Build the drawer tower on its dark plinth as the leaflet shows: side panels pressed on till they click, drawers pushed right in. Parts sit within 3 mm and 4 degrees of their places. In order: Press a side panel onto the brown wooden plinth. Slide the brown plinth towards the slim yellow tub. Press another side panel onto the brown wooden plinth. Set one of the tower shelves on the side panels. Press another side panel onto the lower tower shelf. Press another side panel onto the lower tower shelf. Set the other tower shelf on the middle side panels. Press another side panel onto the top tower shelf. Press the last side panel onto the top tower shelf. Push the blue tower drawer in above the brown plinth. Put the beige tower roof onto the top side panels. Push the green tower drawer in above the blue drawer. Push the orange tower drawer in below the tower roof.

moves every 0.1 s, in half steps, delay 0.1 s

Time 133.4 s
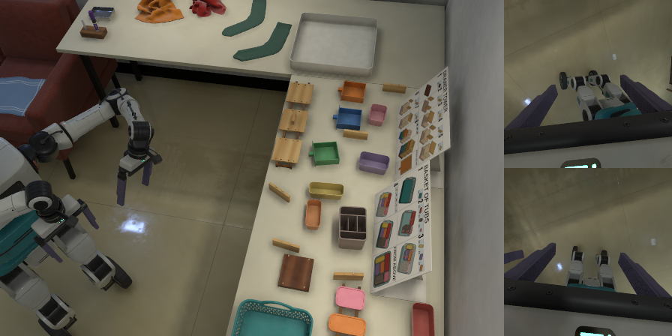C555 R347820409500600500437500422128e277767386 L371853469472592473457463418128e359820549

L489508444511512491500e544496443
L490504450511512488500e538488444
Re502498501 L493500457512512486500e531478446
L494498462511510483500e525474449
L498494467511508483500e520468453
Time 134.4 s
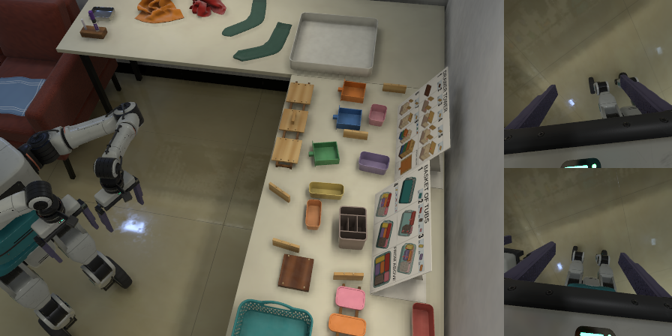C555 R347820409500600500437500422128e277767387 L368852450495600498438495422128e372808523

L502494494504502491500e502486487
L502498497
L501500498501500498500
hold
hold
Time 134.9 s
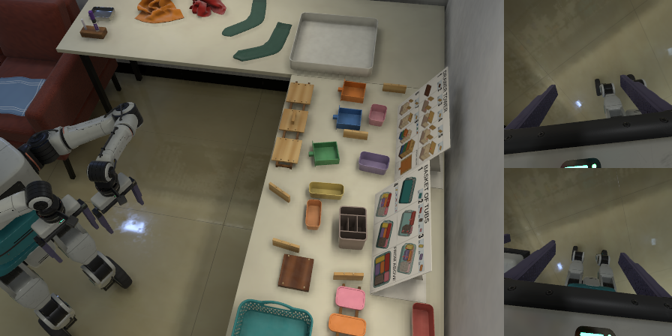C555 R347820409500600500437500422128e277767387 L369851449500600500437500422128e372806520

hold
B502500502
B506500508
B512500516
L503500499 B518500525
B524501532
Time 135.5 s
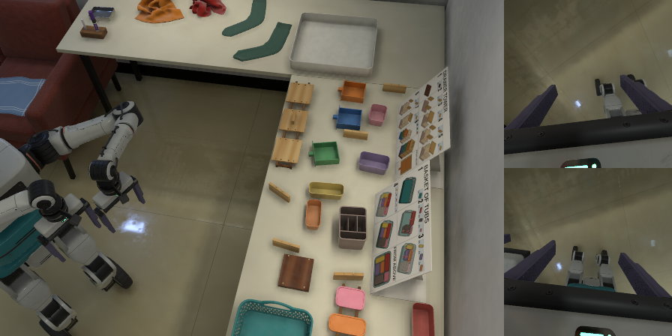C555 R351820411500600500440500420128e284767385 L372851450500600500440500420128e373806523

R502500501 L502500501 B530501539
B535502546
B539502553
B544502559
R502502501 B548503564
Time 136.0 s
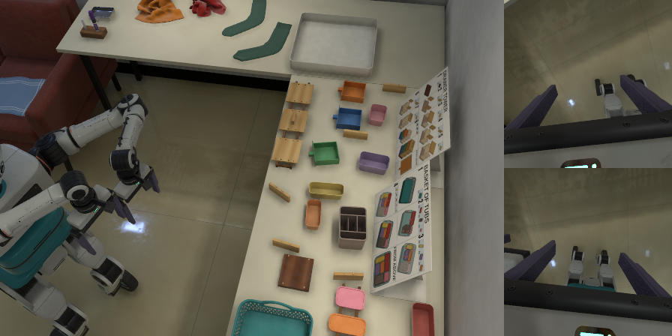C555 R374820419500600500455500411128e315767381 L388851462500600500455500411128e376806534

B551503568
L501502503 B554503572
R501500503 B556504575
B558505578
R501500503 B559505580
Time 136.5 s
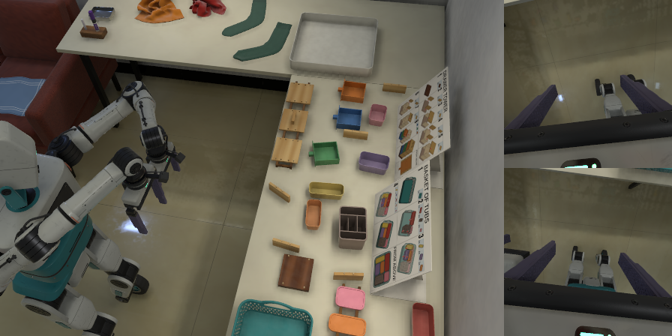C555 R407820439500600500481500402128e361767388 L408851484500600500481500402128e377806551

B560504580
B560504580
B559504579
B557505578
B556504575
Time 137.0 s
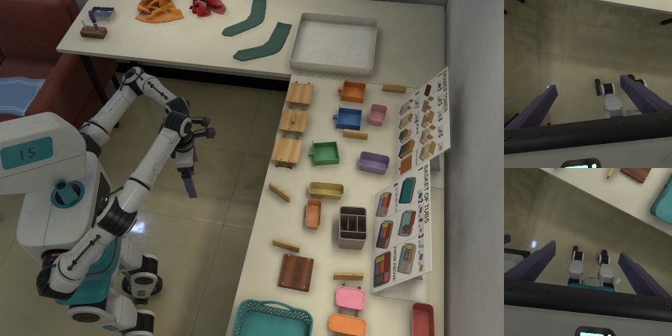C555 R436820472500600500512500401128e407767408 L422851514500600500512500401128e372806568

B554504572
B551503568
B547503563
B543502558
B539502552
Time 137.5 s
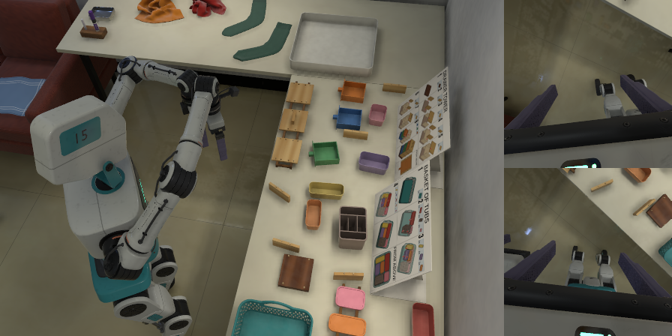C555 R451820506500600500538500407128e439767436 L426851543500600500538500407128e364806581

B534501546
R501500498 L501500498 B528501539
B523501531
B518500524
B512500516
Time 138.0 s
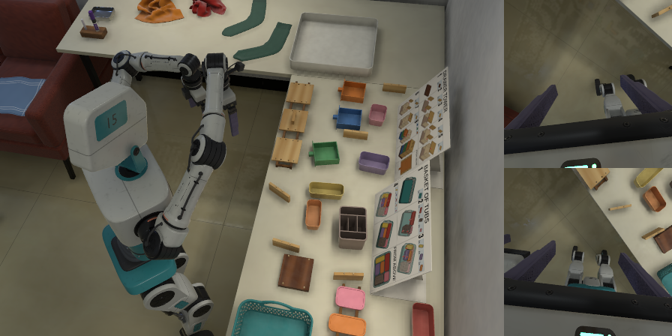C555 R455820527500600500552500414128e453767454 L425851560500600500552500414128e358806588

R499498497 L501498498 B506500508
B506500496
B517500480
R504502501 B533499464
R511506502 L511504502 B545498452
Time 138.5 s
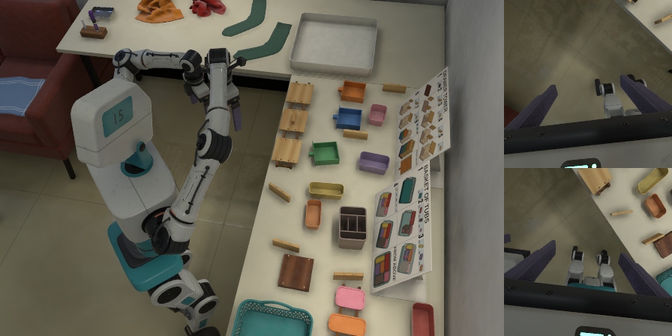C555 R461820528501600500550500413128e461767455 L433851562501600500550500414128e372806593

B551497445
R502500497 B549498447
B541498456
B527499470
R494498501 B510500488
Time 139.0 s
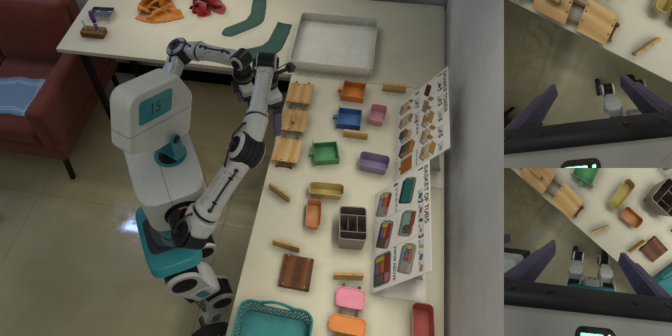C555 R498821522499600500533500406128e481767450 L476852561499600500533500406128e419806601

R492496502 L492498502
hold
hold
L506502499
hold
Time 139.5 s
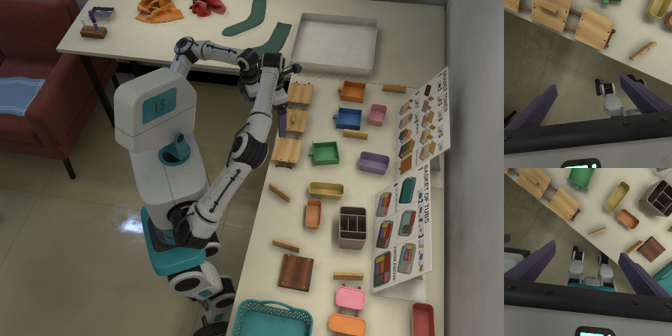C555 R499820521500600500532500405128e481767450 L477851561500600500532500405128e418806602

hold
hold
hold
R502512487500508500500 L506512487500508500494
R504524469500518500500 L512528472500516500476
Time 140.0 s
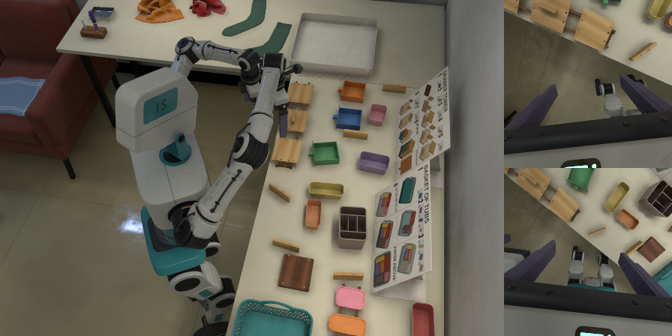C555 R499821521500600500531500405128e482767448 L477852560500600500532500405128e419806601

R511542445500534500500 L522548450500528500500
R513562424500548500500 L533566430500540500460
R513572412500554500500e520482410 L538578419500546500460
R514574408500556500500e512484414 L537580417500550500460
R512574407499556502500e508490421 L537580417498550499477
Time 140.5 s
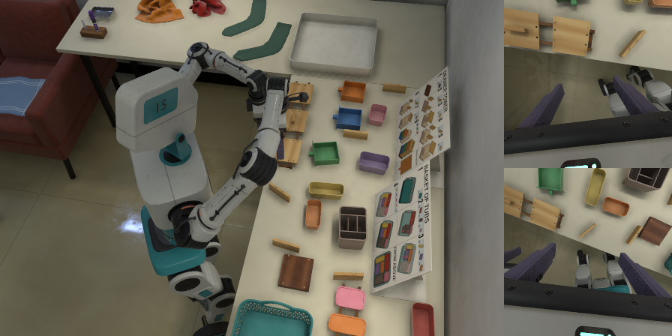C555 R502836502501600500491500400128e487762426 L485869543499600500497500400088e436812595

R512576407499556502500e504494426 L538582415498548499460
R514576408500556500500e501496431 L538582415498548499500
R514576408500558500500e508508431 L537582417499550497460
R512574407499558502500e527534421 L538580419499548497460
R512576407499556502500e541558412 L536572425498544499475
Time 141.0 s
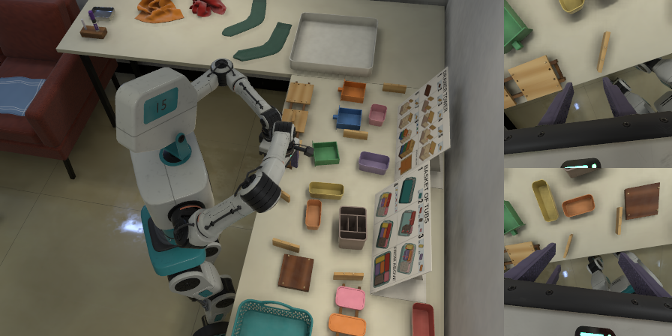C555 R505858477500600501440501420128e490765405 L495892520499600500451500413038e454823579

R515578406499556502500e538574408 L528554444498532499500
R514576408498558499500e531584405 L516534465499520497500
R513574410498558499500e520596403 L507514486499510497500
R514576408500558500500e505600404 L502502497
R515578406497558501500e490600404
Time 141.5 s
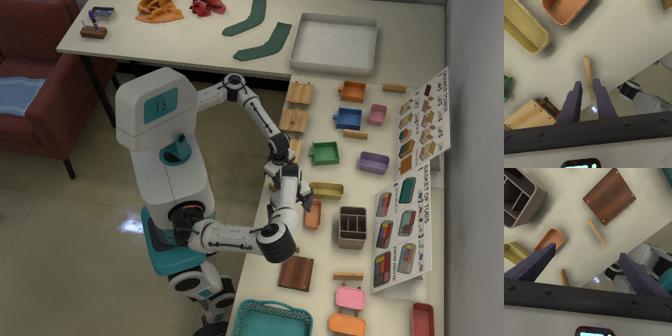C555 R509879451500600501407500464128e497790377 L500902509499600500433500426024e460827571

R514574408497556501500e476594414
R512572411498554499500e463582419
R512568419498550499500e461562437 L500500500
R508550438498538499500e468538459
R506530463498524499500
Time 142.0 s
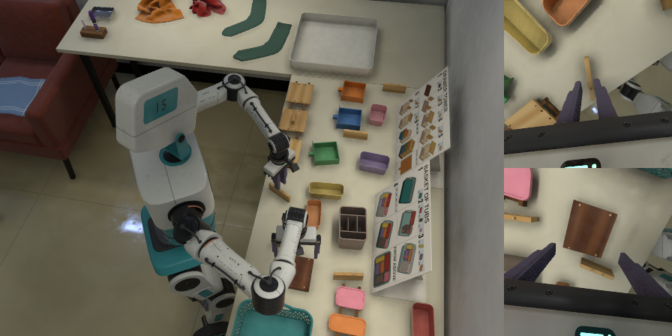C555 R512899426500600500401500515128e488810358 L500902508500600500433500426024e460827571

R504514483500510500500
hold
hold
hold
R496516499 L498512499
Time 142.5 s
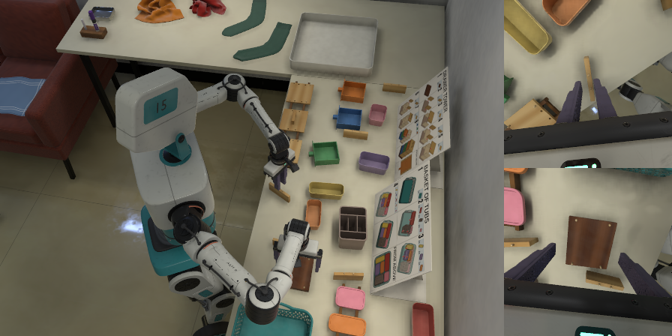C555 R513902423500600500402500522128e486811357 L500902509500600500433500425024e460827571

R494534498 L495528497500498500500
R496556499498498499500e509526504 L494546498
R498570499e515532513 L497556501
R498560499e514518512 L500548500
R500538500 L500532500
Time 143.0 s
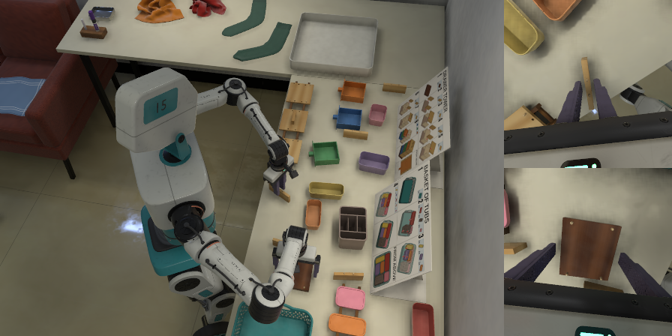C555 R512916423500600499402500521128e489816359 L499914508499600500434500425024e459833570

R499518502 L498516499
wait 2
R501500498500500500470 L500498500500500500476
hold
R500500500
hold
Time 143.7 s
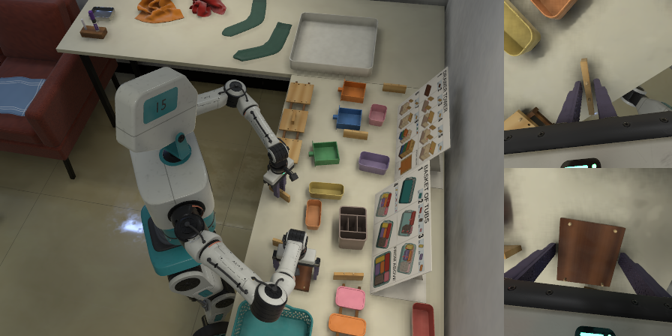C555 R512919423500600499402500521122e490817360 L499916508500600500434500425010e459834570

hold
hold
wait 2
R500480500 L500482500
R500456500 L500458500
R500420500 L499424502e503456509
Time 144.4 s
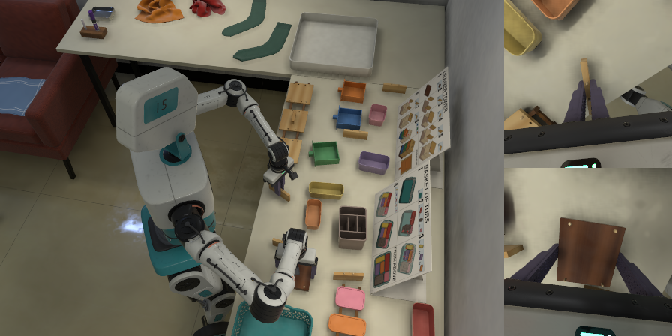C555 R512914423500600500402500521111e489816359 L499911508500600500434500425010e459832571

R498394506500502500500 L498402511
R495398535500506500500 L485412543
R493422570499512502500e542456548 L472440580
R493456604499516502500 L464470606
R492486623500518500500 L459492617
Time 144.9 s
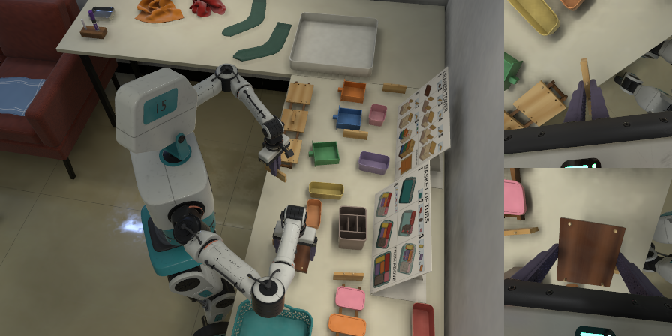C555 R511892437500600499404500530111e495807366 L494892524500600500434500425010e449821585

R488500627500520500500 L460504616
R489500630503522499500 L464506606
R489500630503522499500e543490621 L473512576e441496537
R487500629503520499500e531492629 L484518542
R490498629503520499500e519498622 L493512517
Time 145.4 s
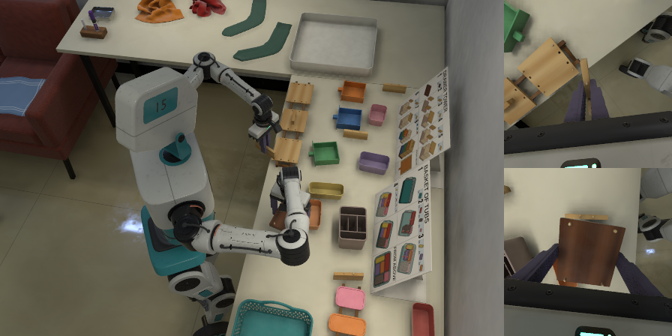C555 R508892473499600498412500548111e510804401 L486894548500600500434500425010e430821598

R490498629503522499500 L499504504
R490500629503522499500
R491506624501520498500
R492532594501514498500
R497558558503510499500
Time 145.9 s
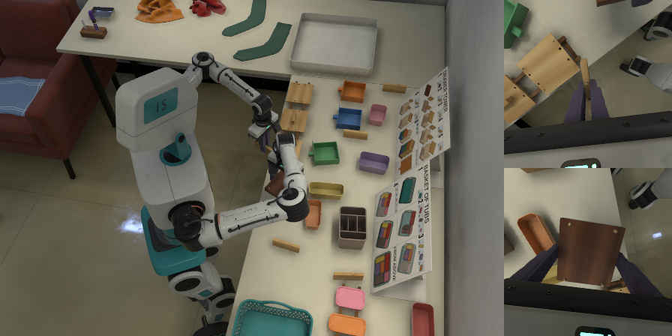C555 R505895505499600498423501564111e509808434 L486895549500600500434500425010e430821598

R502572526
R503572507
R503562499
R501546498501500498500
R501524498
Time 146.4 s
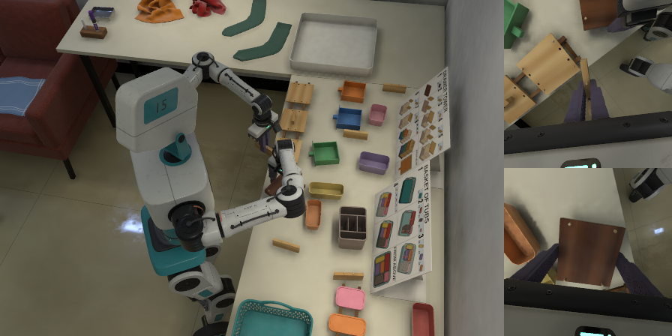C555 R505913509499600499424500565111e508819439 L486895548500600500434500425010e430821598

hold
hold
R501512498
R501522498
R498522499500498500500
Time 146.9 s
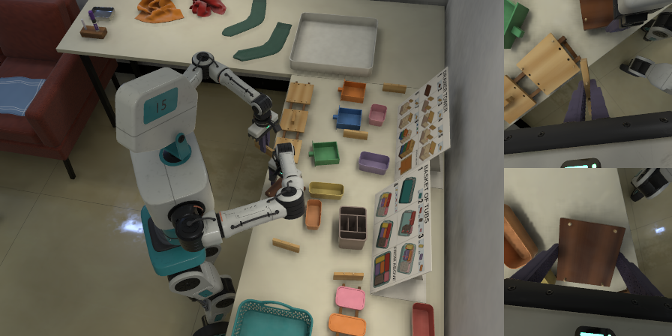C555 R505917508499600500424500565111e508821439 L486895548500600500434500425010e430821598

R500516500
R500508500
R500502500
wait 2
R500500500501500498517
hold
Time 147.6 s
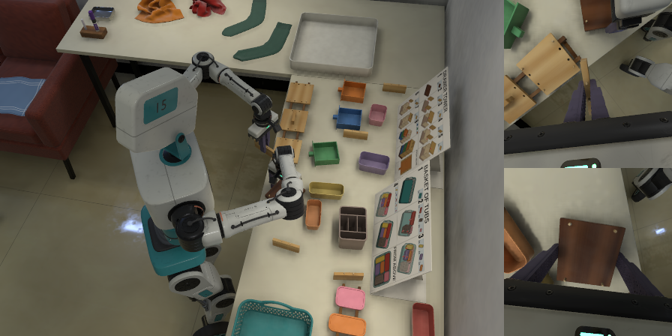C555 R505919508500600499424500565111e507822440 L486895548500600500434500425010e430821598

hold
hold
hold
hold
R500492500
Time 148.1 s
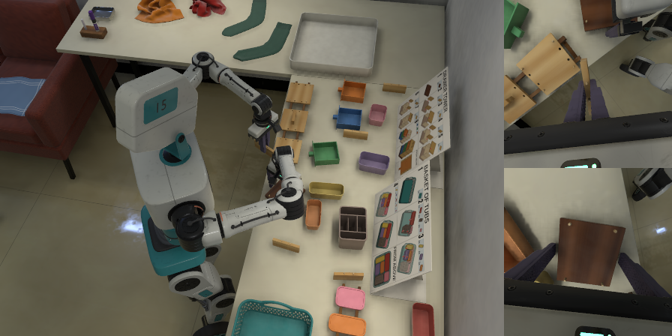C555 R505919508500600500424500565128e508822439 L486895548500600500434500425010e430821598

R500476500
R500446500
R500414500e503446488
R507402486499504502491e505440475 L506498492
R522406464499510502500e508444457 L518496481
